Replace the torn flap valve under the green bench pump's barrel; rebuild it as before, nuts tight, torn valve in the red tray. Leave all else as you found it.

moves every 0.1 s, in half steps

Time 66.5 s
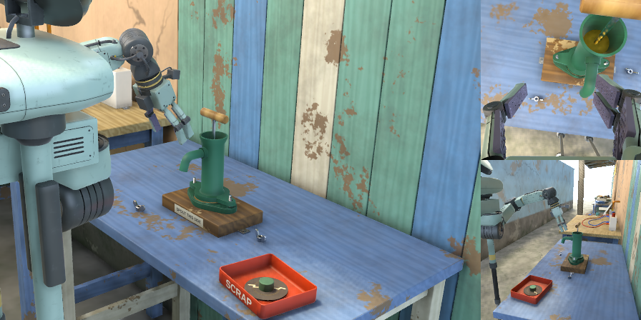C520 R459625634526591531578499437093e363593579

R459546522476442514460e524496525
R465556512475436513460
R466558506474432511460
R467558503474432506465e520490514
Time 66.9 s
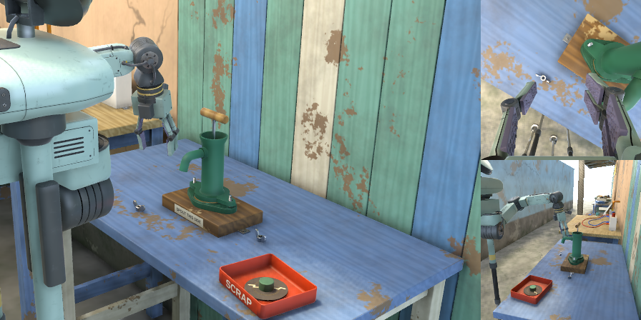C520 R450637637506598519598498479064e368592584

R470558504473434502500e513496511
R471560506473432498500e504514511
R471558506474434495500e499524510
R471558506474434492500e490528503
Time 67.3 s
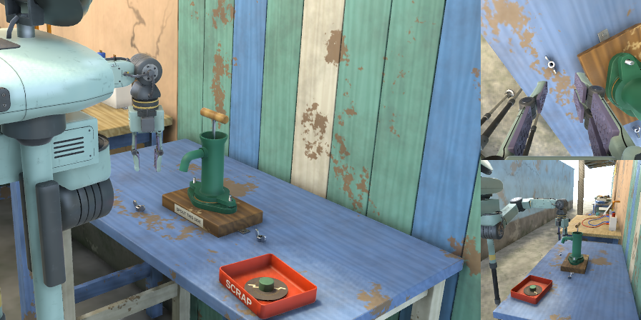C520 R444650638502600500595498530038e369594586

R472558507475436489500e483534499
R478560506479446489500e483536499
R484560505486460492500
R490548503492476495500
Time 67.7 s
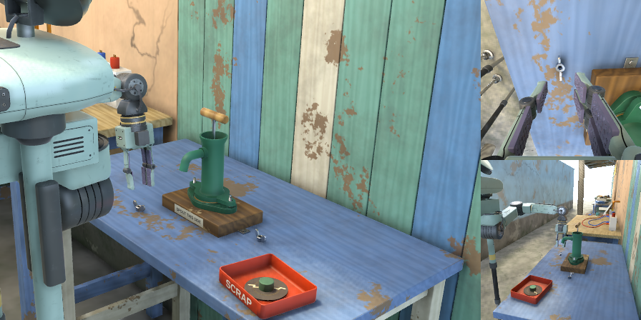C520 R439663639512598487576500565038e365602586

R494532501
R498516501
R502504499500500500500
hold
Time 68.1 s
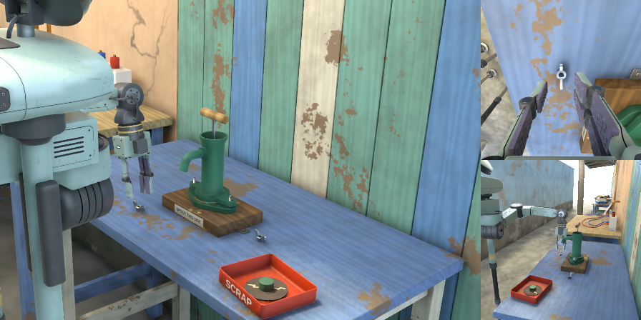C520 R438667640513598486573500569038e365605586

hold
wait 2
R501500502
hold
hold
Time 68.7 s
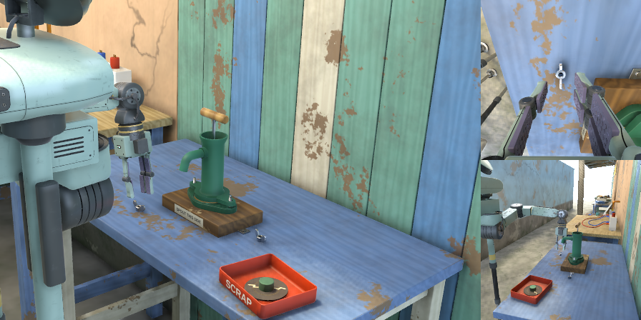C520 R439667640513598486573500569038e365605586

hold
R498506501500500500495
R498512501
R500522500
R500530500e497508499
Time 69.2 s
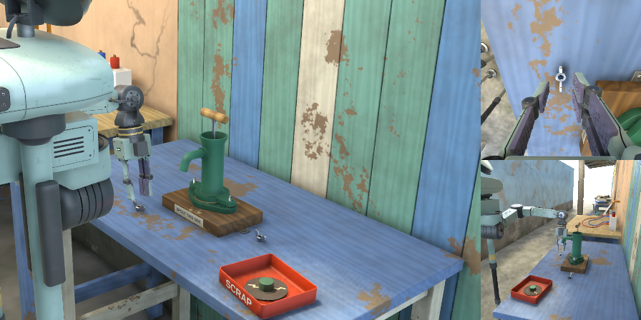C520 R439670640513598486573500569033e365606587

R500534500
R500532500
R500524500500498500500
R500514500
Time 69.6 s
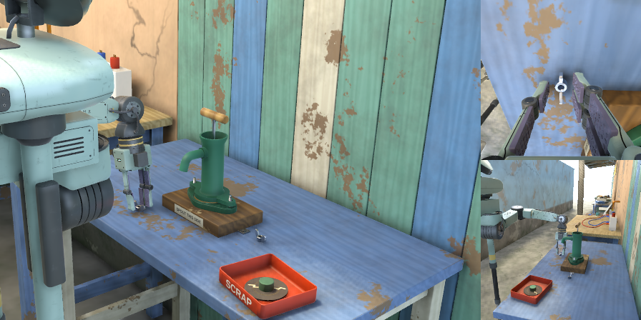C520 R439677640513598486572500569033e364609587

R500506500
hold
R500502500500500500466
hold
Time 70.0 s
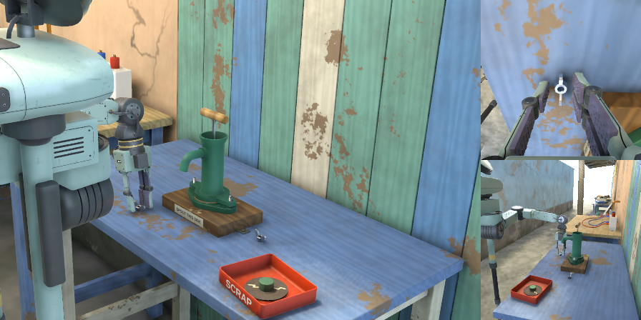C520 R439677640513598486572500569032e364609587

hold
hold
hold
hold
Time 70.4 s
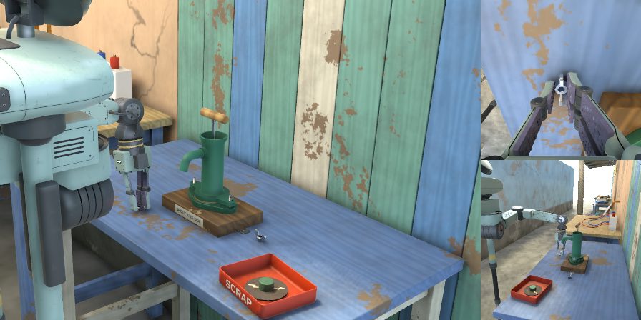C520 R439677640513598486572500569016e364610587

hold
hold
hold
hold
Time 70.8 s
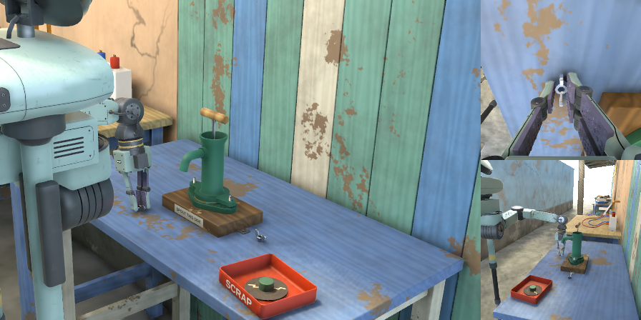C520 R439677640513598486572500569016e364610587

R500494500
R501482502
R504460507e504478500
R509444515500496500500e516466507
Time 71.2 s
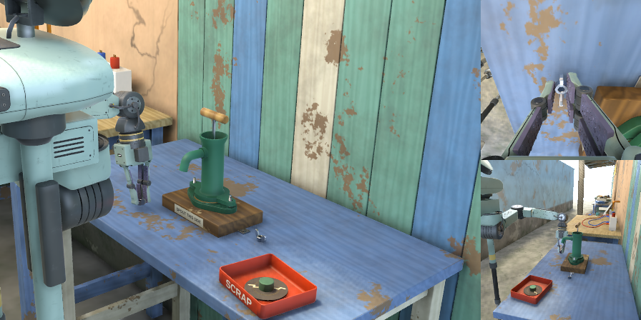C520 R439671641513598486572500569016e365607587

R516430527500494500500e524464513
R524426537500492500500e533468520
R538434536500490500500e541470527
R552450529500488500500e545478529
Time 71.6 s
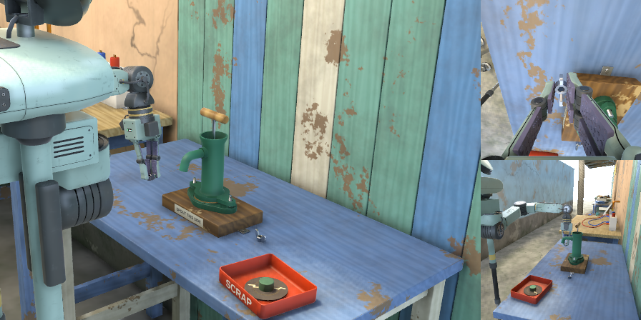C520 R446657648514598487567500574016e372600591

R567472523500486500500e549486531
R581488515500486500500e555490534
R588496511500486500500e557492533
R583500511502486499500e555494530
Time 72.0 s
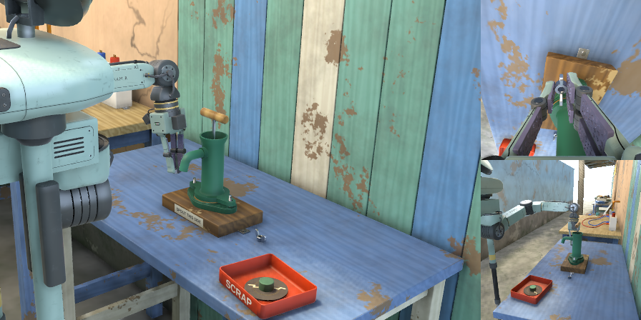C520 R463654651515598488559501581016e384597599

R572502508502488499500
R555506507502490499500
R533508504502494499500
R513508502
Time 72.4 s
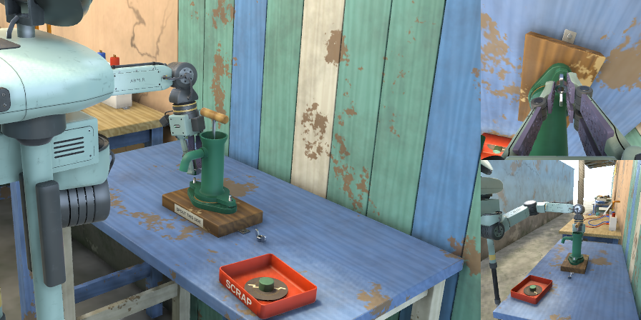C520 R474655653516598490554500584016e392598603

hold
hold
R500500500
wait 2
R500504500
R501508497
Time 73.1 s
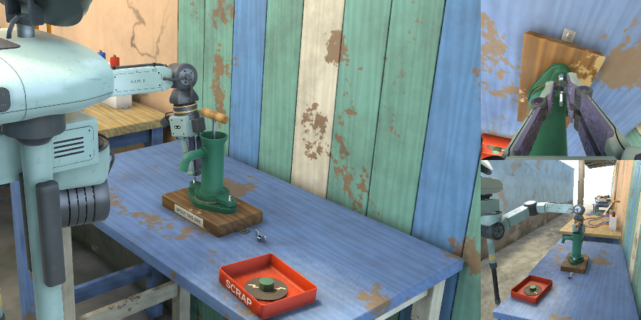C520 R474656653516598490554500584016e392598603

R501510497
R500510500
R499512503
R500512500
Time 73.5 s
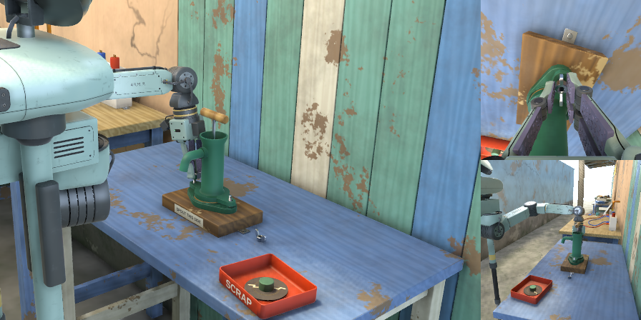C520 R474658652516598490554500584016e392600604

R500510500
R500506500500502500500
R500502500500514500500e507500503
R500502500500526500500
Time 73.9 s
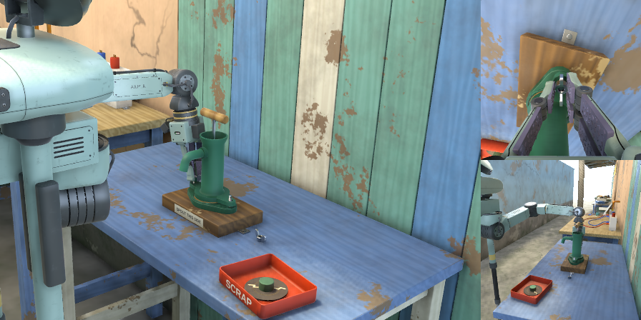C520 R474660652516598489557500582016e392600604

R500502500500520500500
R500502500500508500500
hold
hold
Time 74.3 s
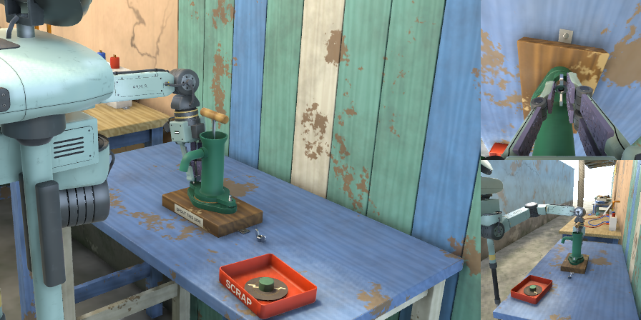C520 R474660653515598488565500576016e393601605

R500502500500500500537
hold
R500502500
hold
